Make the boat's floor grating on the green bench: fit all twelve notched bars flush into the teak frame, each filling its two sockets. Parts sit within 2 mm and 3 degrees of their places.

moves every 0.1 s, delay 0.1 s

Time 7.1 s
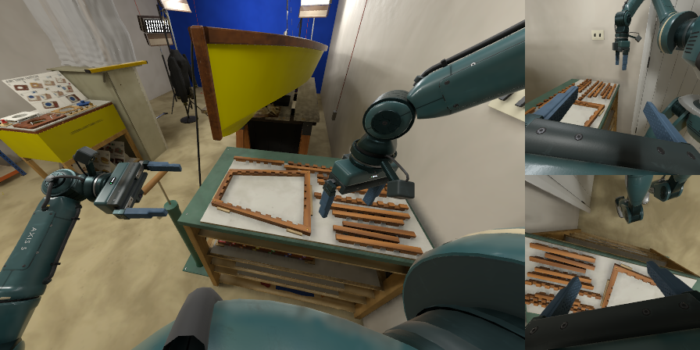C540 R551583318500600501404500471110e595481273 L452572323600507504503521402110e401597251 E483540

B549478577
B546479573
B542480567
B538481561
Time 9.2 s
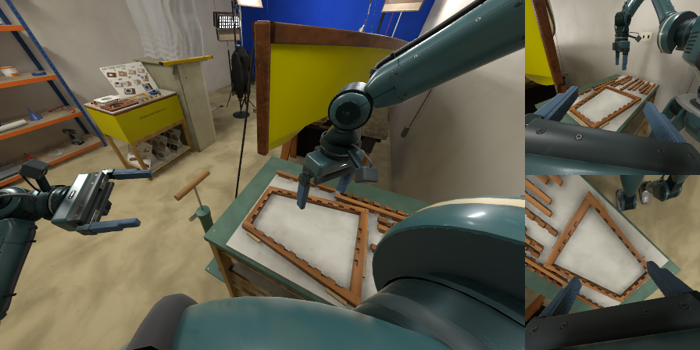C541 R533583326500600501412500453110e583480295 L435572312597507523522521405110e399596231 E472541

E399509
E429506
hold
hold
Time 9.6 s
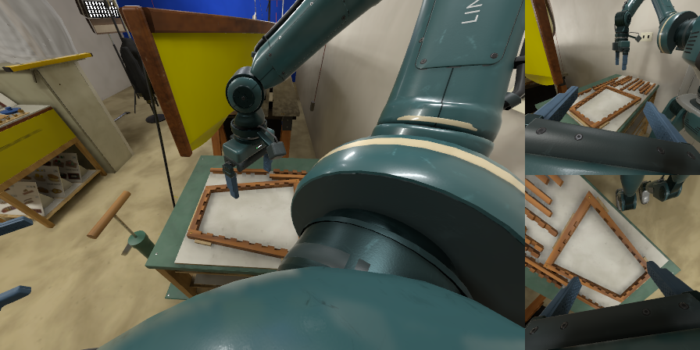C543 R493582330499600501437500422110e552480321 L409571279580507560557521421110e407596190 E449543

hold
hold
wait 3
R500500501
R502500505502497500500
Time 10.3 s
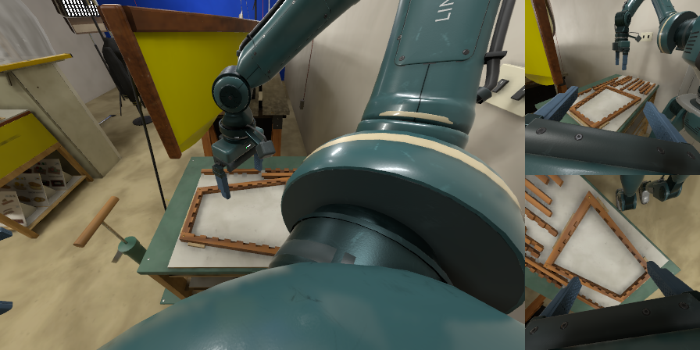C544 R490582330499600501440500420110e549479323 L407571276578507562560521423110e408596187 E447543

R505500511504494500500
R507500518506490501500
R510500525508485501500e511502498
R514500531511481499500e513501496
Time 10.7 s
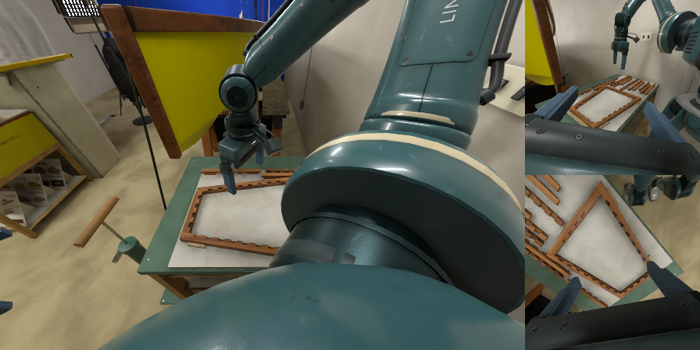C544 R493582336498600507449505414110e551480323 L407571276578506562560521423110e408596187 E447543

R517499536513478498500e516503496
R520498539514475497500e519505495
R523498542516471494500e521505495
R525498542517469491500e521507495
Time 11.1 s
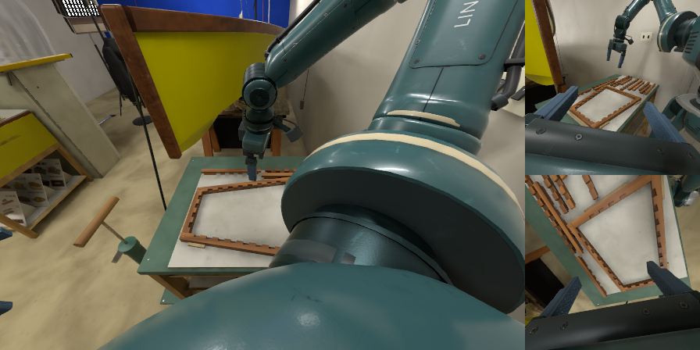C544 R501582352496597525482524405110e558482321 L407571276578506562560521423110e408596187 E447543

R527498540517467489500e522508495
R528498538517465486500e524509495
R528499536517465484500e524511495
R527501532517465482500e523513495
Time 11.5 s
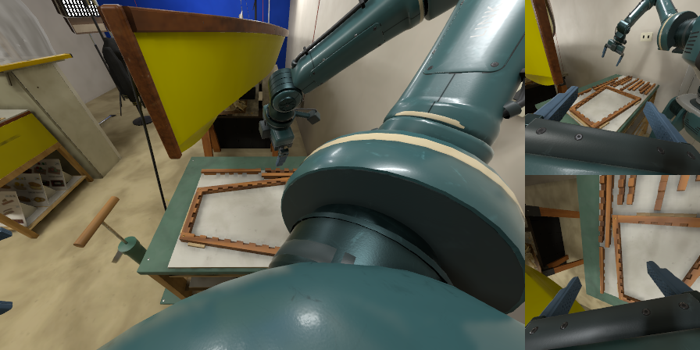C544 R513581369495589546535545418110e568485320 L407571276578507562560521423110e408596187 E447543

R525502527516465480500e522514496
R522503522515466479500e521515497
R519504518514467479500e520515497
R516506514513469478500e518515497
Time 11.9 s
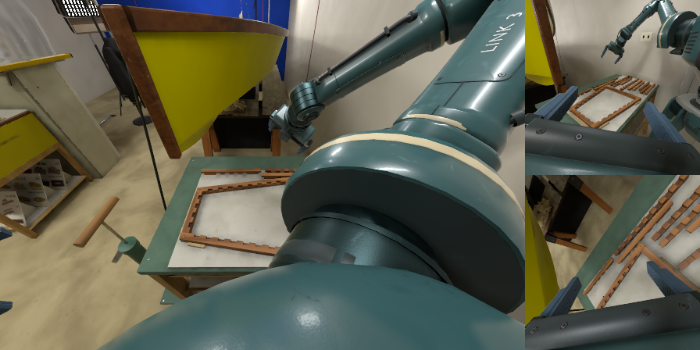C544 R523582380491578562581542459110e578491318 L407571276578507562560521423110e408596187 E447543

R512507510512472480500e515515498
R509507507511475481500e514514499
R506506504509478483500e512512499
R504506503508481486500e509511499
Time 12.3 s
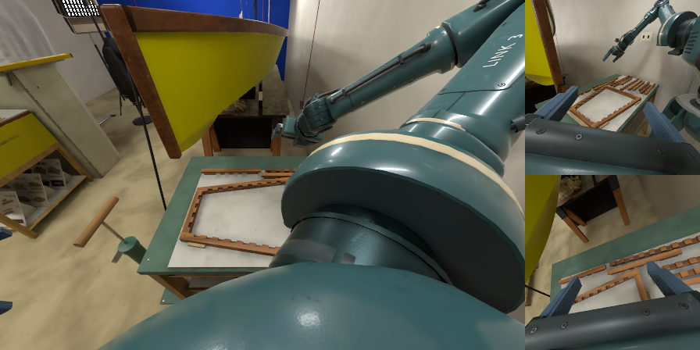C544 R528585384486570570598517502110e585498317 L407571276578507562560521423110e408596187 E447543

R503506502506485489500e507509499
R502504501505489492500e505506500
R501502500503494495500e503504500
hold
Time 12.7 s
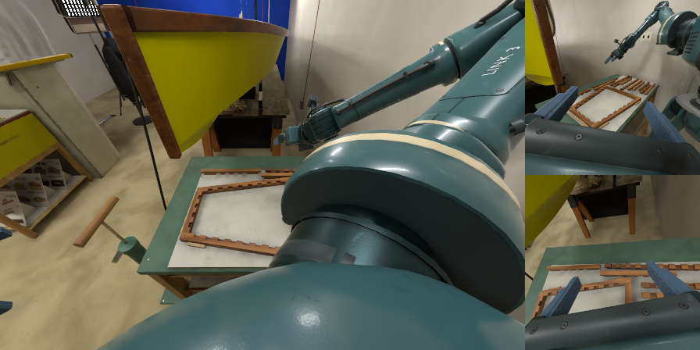C544 R529588384482567572597501523110e588501316 L407571276578507562560521423110e408596187 E447543

hold
R500500500500500500500
R500500500
R500500500500500500460
R501501501500499500460
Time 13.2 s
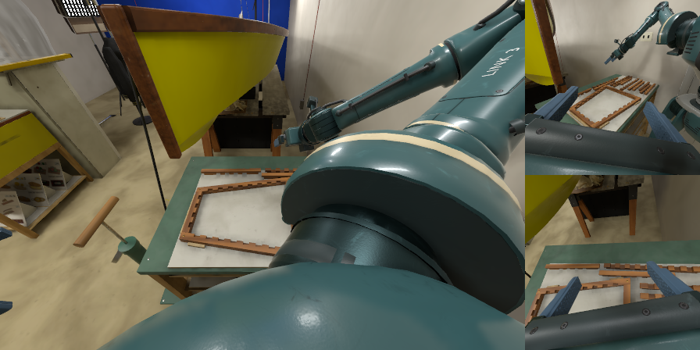C544 R529588384482567572597500524110e588502316 L407571276578507562560521423110e408596187 E447543

R502502503500497500460
R504503507500492500460
R506506512500486500460
R509508515500483500460
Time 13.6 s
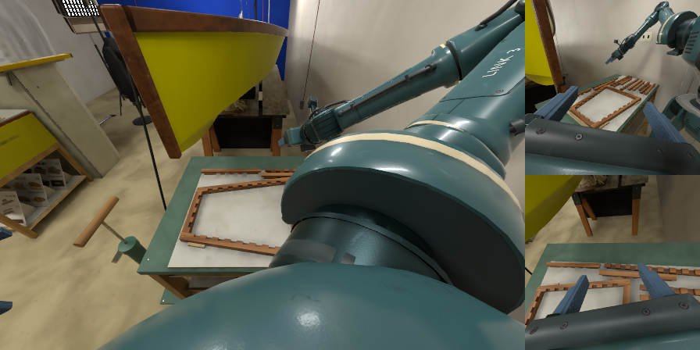C544 R530589386478567571595500530078e589502316 L407571276578507562560521423110e408596187 E447543

R511510516500481500460
R511510516500480500467
R511510516500480500500
R511510515500481500500
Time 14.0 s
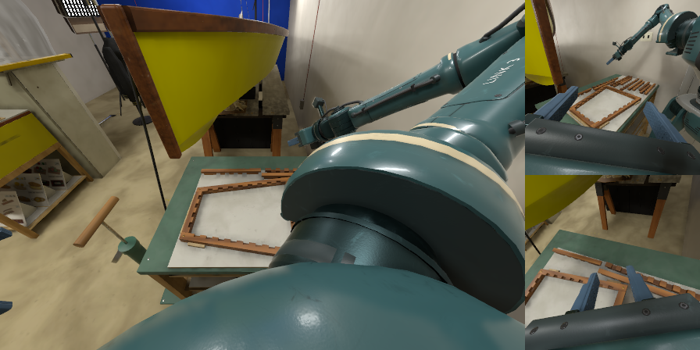C544 R535593392459567562584500555042e592505315 L407571276578507562560521423110e408596187 E447543

R511510515499481500500
R511510515499480500500
R511510515500480500500
R511509514500480500500
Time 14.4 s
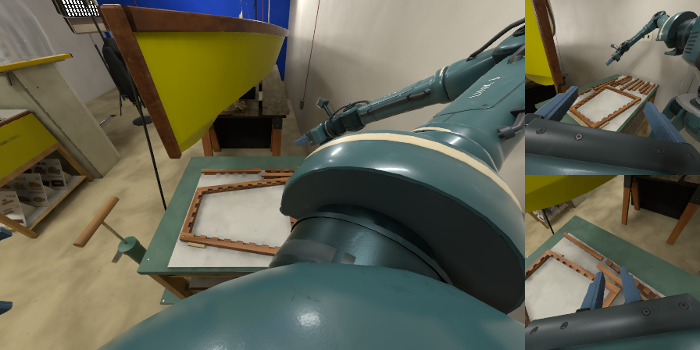C544 R540597399443568547564500577027e594514318 L407571276578507562560521423110e408596187 E447543

R512510514500480500500
R512510514500481500500
R512510516500481500500
R513510515500480499500
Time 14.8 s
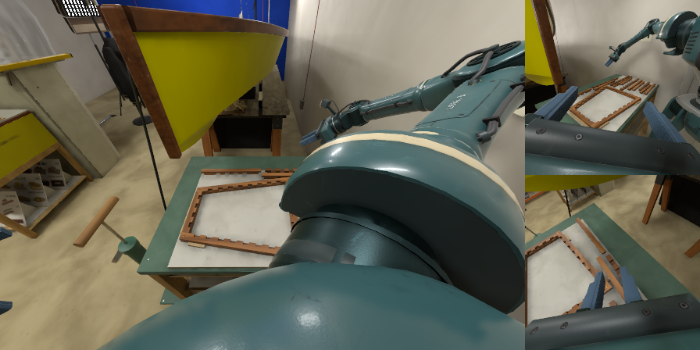C544 R545601405432568528539500592027e593524326 L407571276578507562560521423110e408596187 E447543

R513510515501480499500
R512509513501483500500
R510507510500487500500
R507504506500492500500
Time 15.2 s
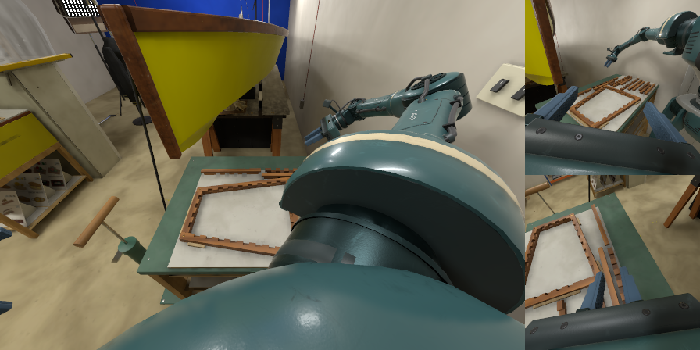C544 R550605411427568508511500599027e584537338 L407571276578507562560521423110e408596187 E447543

R503502503
R501501501500499500500
hold
hold
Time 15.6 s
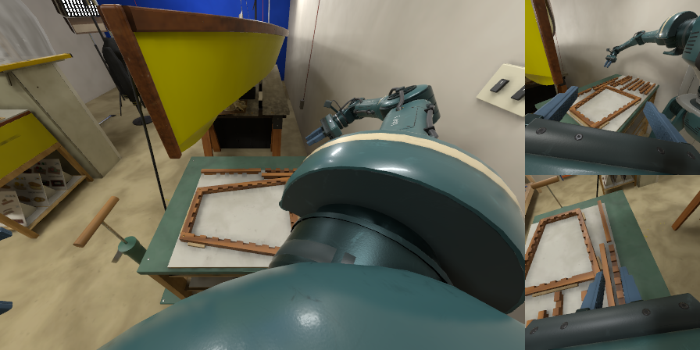C543 R552607412426568502503500600027e579543342 L407571276578507562560521423110e408596187 E447543

hold
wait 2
L500501500
R500505500e501503499 L500505500e500505500
R500512500e501511499 L500512500e500513500
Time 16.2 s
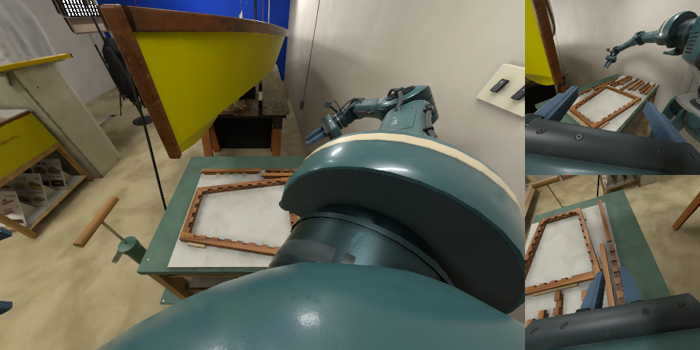C544 R552607412427568502503500600027e579542342 L407571276578507562560521423110e408596187 E447543

R500520500e501519500 L500520500e500520500
R500525500500500500500e499523500 L500525500e501523500
R500528500e498524501 L500528500e502523499
R500524500e499522501 L500524500e501521499
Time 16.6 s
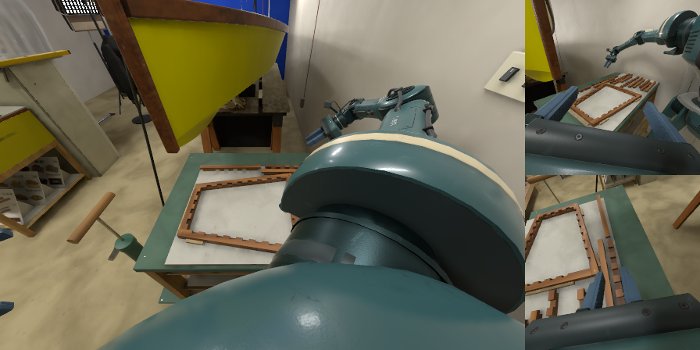C544 R552607412427568502503500600027e579542342 L407572276578507562560521423110e409596187 E447543

R500520500e500520500 L500521500e500520500
R500519500e501519499 L500519500e499520500
R500519500e501520500 L500519500e499520500
R500521500e500521500 L500521500e500521500
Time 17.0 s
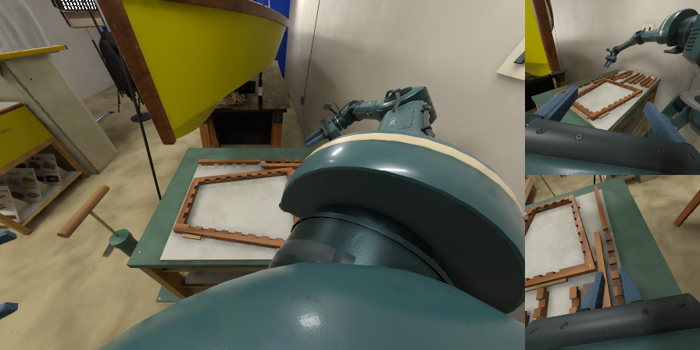C544 R552608412427568502503500600027e579543342 L407573276578506562560521423110e409596187 E447543

R500521500e500521500 L500521500e500521500
R500519500e501519499 L500518500e499520501
R500513500e503516498 L500513500e498518501
hold
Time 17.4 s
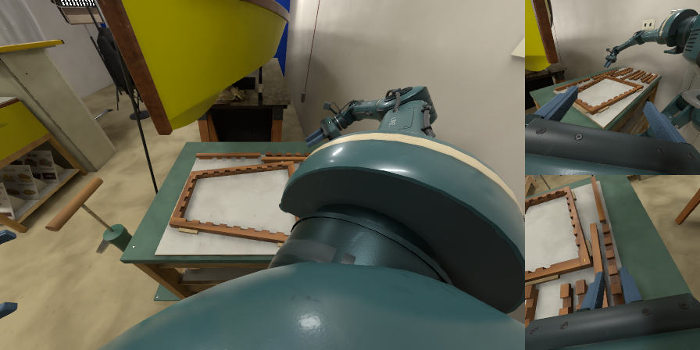C544 R552608412427568502503500600027e579543342 L407572276578507562560521423110e409596187 E447543

hold
hold
hold
hold
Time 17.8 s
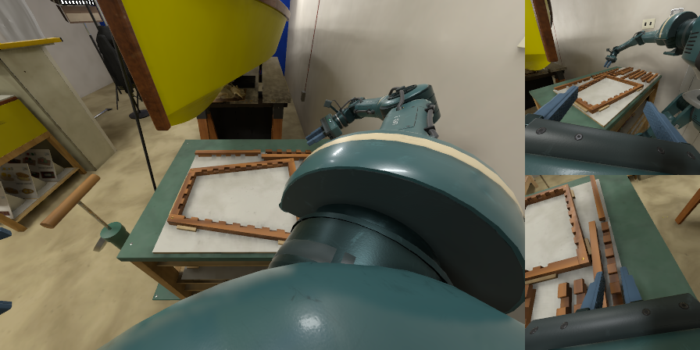C544 R552606412427568503503500600027e580542342 L407571276578506562560521423110e408596187 E447543

R502506499503500499500
R503511498506500499500
R503513499508500499500
R502513500508500499500
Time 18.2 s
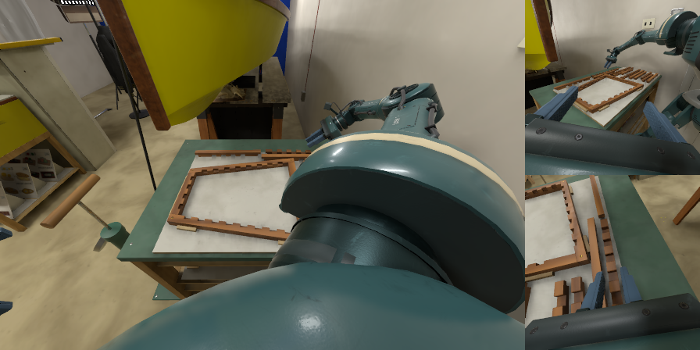C544 R552609412427568505503496600027e581541341 L407571276578507562560521423110e408596187 E447543

R501511499510500499500
R501508498512500499500
R501506499509500499500
R500505500
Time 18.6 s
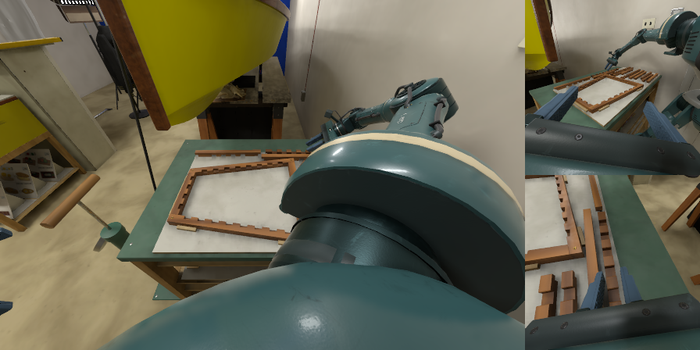C544 R553613411428568515503481598027e583538339 L407571276578507562560521423110e408596187 E447543

R500504500
R500503500
R500502499
hold
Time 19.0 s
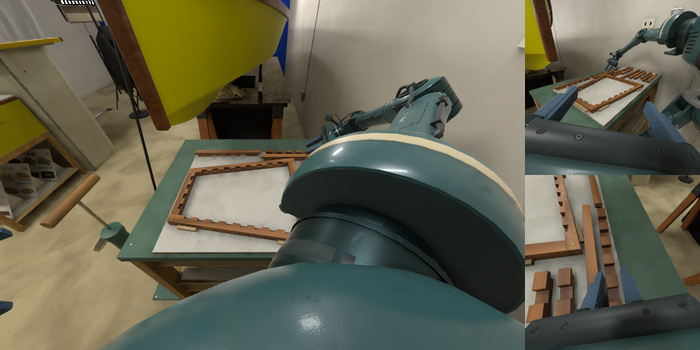C544 R553615412428568518502477597027e584538339 L407571276578507562560521423110e408596187 E447543

hold
R500501500499500500500
R500503500494500501500
R500505501488500501500
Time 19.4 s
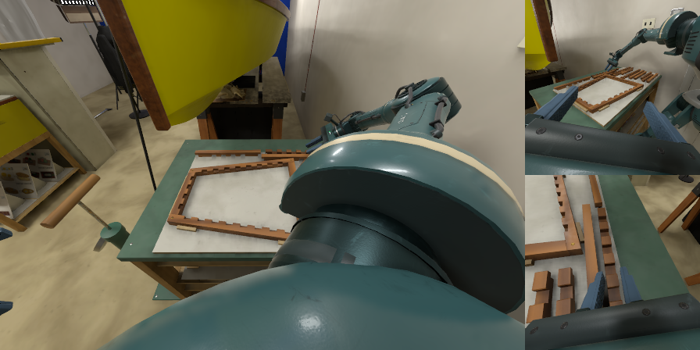C544 R553615411428568516503479598026e583538339 L407571276578507562560521423110e408596187 E447543

R500508502485500500500
R500509502486500500500
R500505501491500500500
R500502500
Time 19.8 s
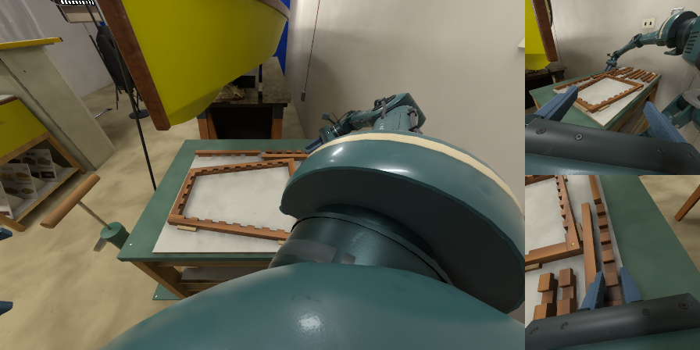C544 R553618412428569503503499600027e576547344 L407571276578507562560521423110e408596187 E447543

hold
R500500500500500500473
R500500500
hold
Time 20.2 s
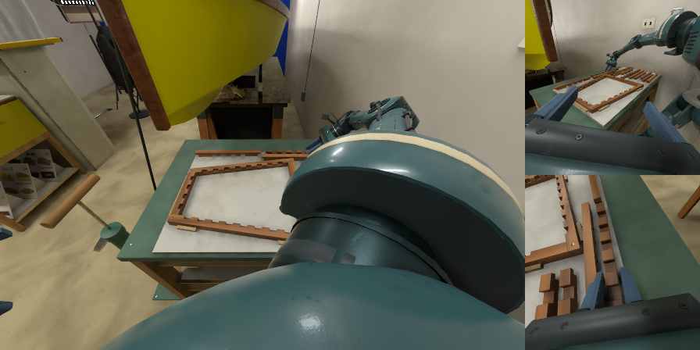C544 R553619412428569502503501600022e575549345 L407571276578507562560521423110e408596187 E447543

hold
R500499500
R500495500
R499488500
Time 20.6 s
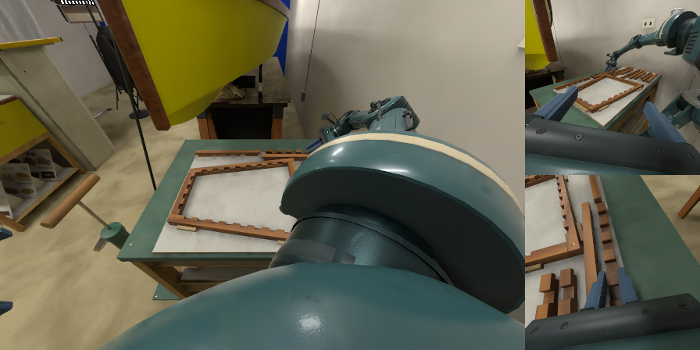C544 R553618412428569502503501600019e575549345 L407571276578507562560521423110e408596187 E447543

R496476498
R491469495501500500500
R481474488
R469485480501500501500
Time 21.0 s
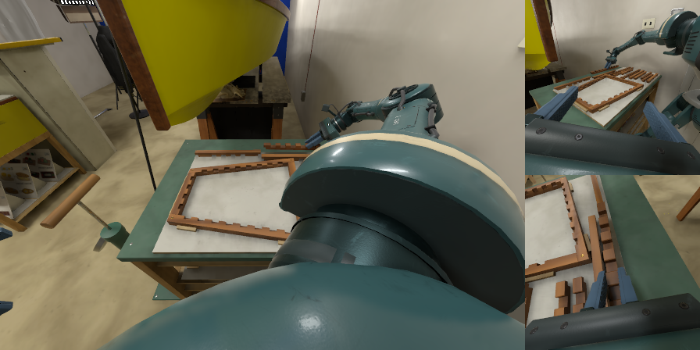C544 R550608410428570503503499600019e580541341 L407571276578507562560521423110e408596187 E447543

R461493475502499501500
R458497474
R458499473501499501500
R457500473501499501500
